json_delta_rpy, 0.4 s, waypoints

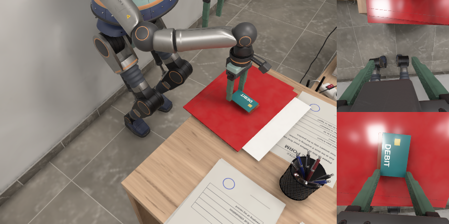R 584 -172 811, 8 -2 -100, -19 -98 0, 53. L 407 -61 970, 0 0 -100, 0 -100 0, 80. Camera 771 -778 1499, -37 47 -80, 80 60 -3

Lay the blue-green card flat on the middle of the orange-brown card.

{"right": {"position": {"x": 3.9, "y": 10.9, "z": -13.5}, "rotation": {"roll": 0.5, "pitch": 0.2, "yaw": -0.7}, "grip": 0.63}, "left": {"position": {"x": 0.0, "y": -0.1, "z": 0.0}}}
